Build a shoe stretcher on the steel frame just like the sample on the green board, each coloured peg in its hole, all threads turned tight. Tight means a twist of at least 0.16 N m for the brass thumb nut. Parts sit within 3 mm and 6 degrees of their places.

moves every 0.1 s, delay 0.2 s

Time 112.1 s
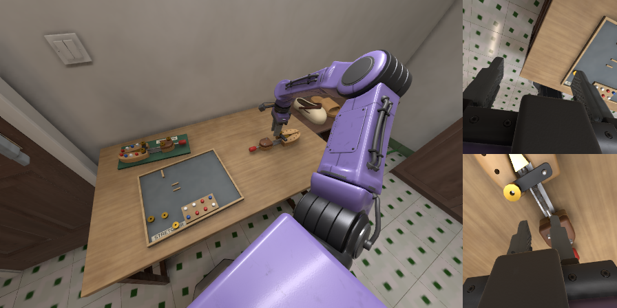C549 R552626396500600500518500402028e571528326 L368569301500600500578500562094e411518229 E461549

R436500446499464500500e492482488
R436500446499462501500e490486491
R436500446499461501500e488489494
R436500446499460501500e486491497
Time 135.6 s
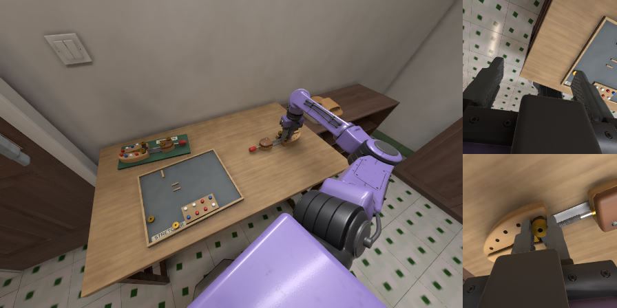C549 R573634397500600500400500505020e601580319 L368569301500600500578500562094e411518229 E461549

R500500500500577500500
R500500500500578500500
R499500500500578500500
R499500500500578500500
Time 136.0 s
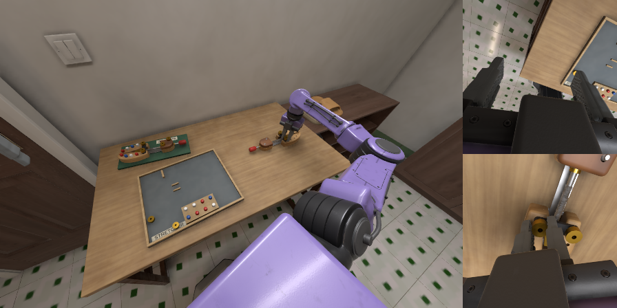C549 R573634397500600500440500580020e601578318 L368569301500600500578500562094e411518229 E461549

R499500500500577500500
R500500500500577500500
R500500500500577500500
R500500500500577500500
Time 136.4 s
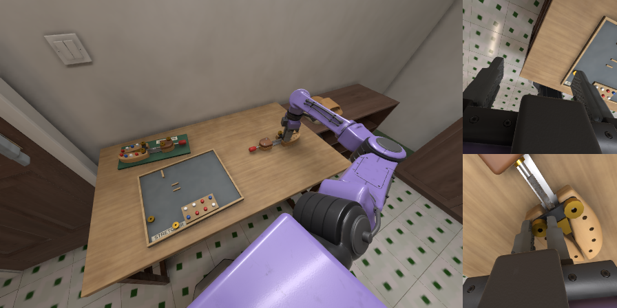C549 R572634397500600500523500597020e601577318 L368569301500600500578500562094e411518229 E461549

R500500500500577500500
R500500500500577500500
R500500500500577500500
R500500500500577500500
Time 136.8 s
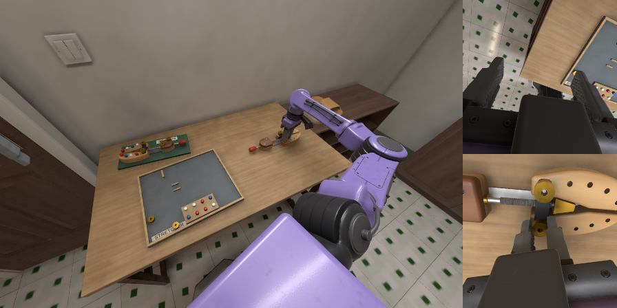C549 R573634397500600500589500546020e602577318 L368569301500600500578500562094e411518229 E461549

R500500500500578500500
R500500500500578500500
R500500500500578500500
R500500500500577500500
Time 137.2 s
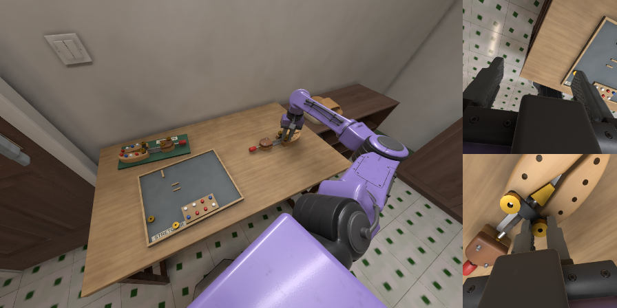C549 R573634397500600500592500461020e602576318 L368569301500600500578500562094e411518229 E461549

R500500500500577500500
R500500500500564500500
R500500500500541500500
hold
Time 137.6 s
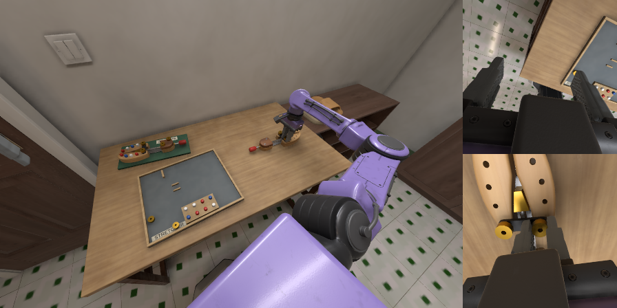C549 R572634397500600500529500404020e602575318 L368569301500600500578500562094e411518229 E461549

hold
hold
hold
R500500500500500500510
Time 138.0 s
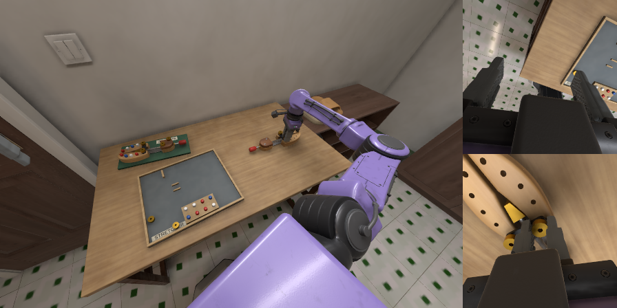C549 R572634397500600500505500400020e602575318 L368569301500600500578500562094e411518229 E461549

R500500500500500500508
R500500500500496500500
R500500500500476500500
R500500500500452500500e499503500
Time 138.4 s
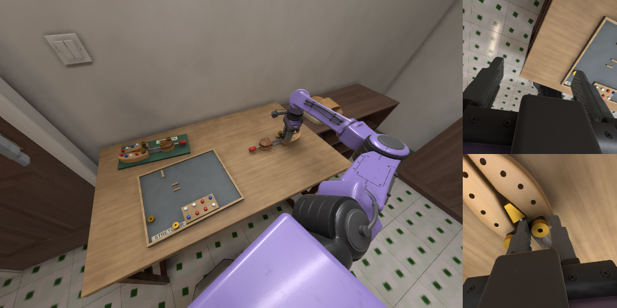C549 R572634397500600500505500400028e602575318 L368569301500600500578500562094e411518229 E461549

R500500500500433500500
R500500500500426500500
R500500500500424500500
R500500500500423500500
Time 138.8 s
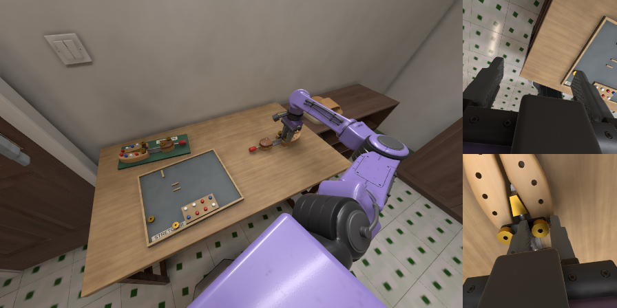C549 R572634397500600500553500415028e602576318 L368569301500600500578500562094e411518229 E461549

R500499500500423500500
R500499500500422500500
R500499499500423500500
R500500499500423500500
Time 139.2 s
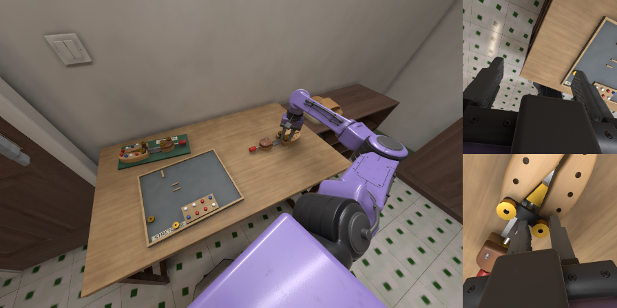C549 R573634397500600500599500486028e602576318 L368569301500600500578500562094e411518229 E461549

R500500499500423500500
R500500500500423500500e499505500
R500500500500422500500
R500500500500423500500
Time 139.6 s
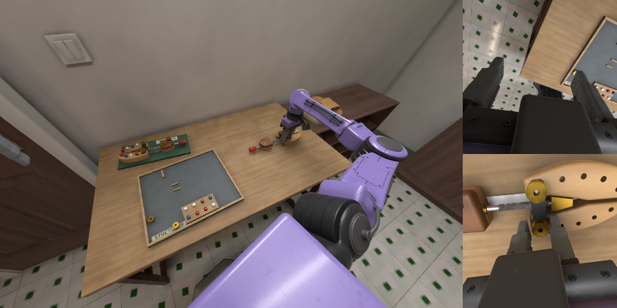C549 R573634397500600500575500567028e602577318 L368569301500600500578500562094e411518229 E461549

R500500500500423500500
R500500500500423500500
R500500500500423500500
R500500500501423500500
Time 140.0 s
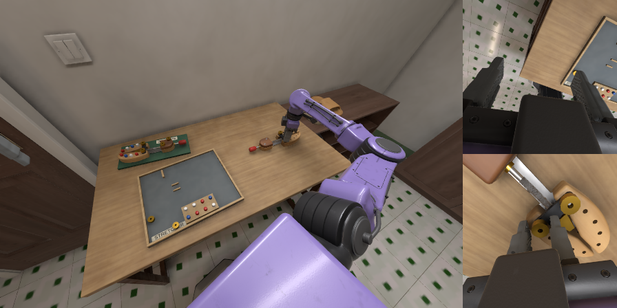C549 R573634397500600500497500600028e601578319 L368569301500600500578500562094e411518229 E461549

R500500500501423500500
R500500500500422500500
R500500500500422500500e499506500
R500499500500423500500
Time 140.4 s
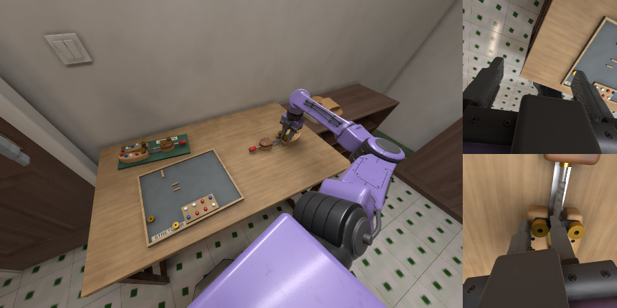C549 R573634397500600500422500562028e601579318 L368569301500600500578500562094e411518229 E461549

R499499500500423501500
R500500500500427500500
R500500500500447500500
R500500500500471500500
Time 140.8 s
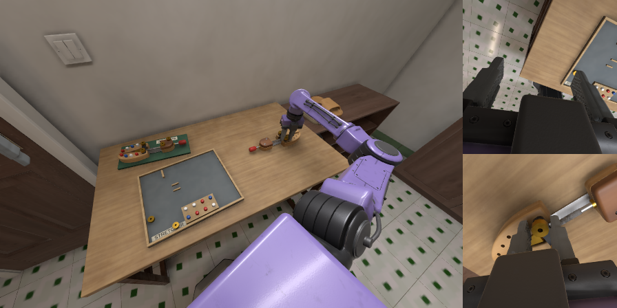C549 R573634397500600500402500480028e601581318 L368569301500600500578500562094e411518229 E461549

hold
hold
hold
R500500500500500500500
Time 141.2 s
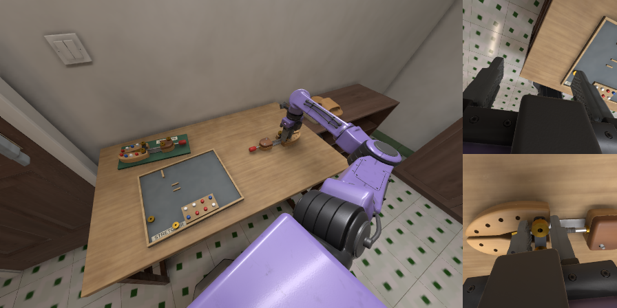C549 R573634397500600500416500446028e601581318 L368569301500600500578500562094e411518229 E461549

hold
hold
R500500499500500500471
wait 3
R500500500500513500500
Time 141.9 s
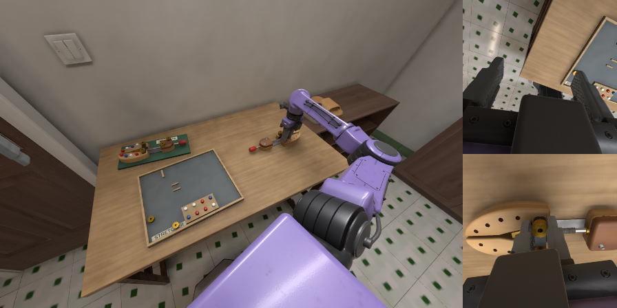C549 R573634397500600500416500446021e601581318 L368569301500600500578500562094e411518228 E461549

R500500500500536500500
R500501500500559500500
R500501500500572500500
R500501500500576500500
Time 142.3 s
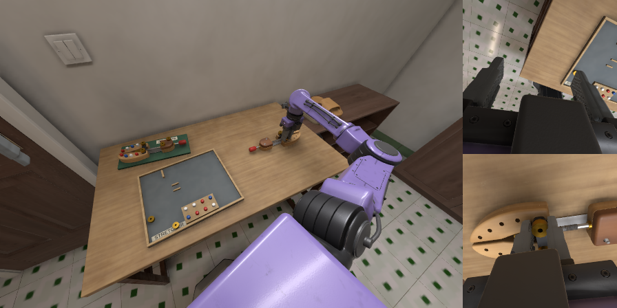C549 R573634397500600500403500474021e601580318 L368569301500600500578500562094e411518229 E461549

R500501499500577500500e501499499
R500502499500577500500
R500502500500577500500
R500502500500577500500
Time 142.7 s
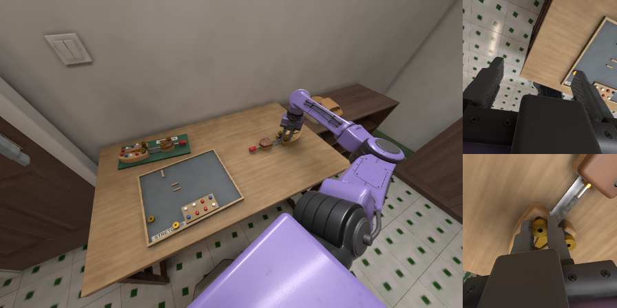C549 R573634397500600500418500557021e601579318 L368569301500600500578500562094e411518229 E461549

R500502500500577500500
R500502500500577500500
R499502500500577500500
R499502500500577500500
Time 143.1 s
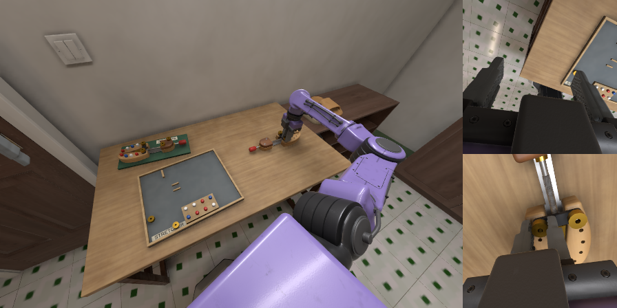C549 R573634397500600500490500599021e602578319 L368569301500600500578500562094e411518229 E461549

R499502500500578500500
R500502500500578500500
R500502500500578500500
R500502500500577500500
